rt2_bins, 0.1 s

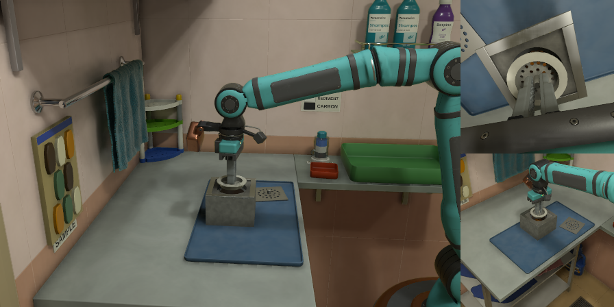R 736 -22 119, 0 0 -100, 13 99 0, 9. Camera 642 1144 607, 8 -94 -33, -100 -8 0

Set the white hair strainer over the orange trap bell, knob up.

0 128 128 124 128 128 128 254
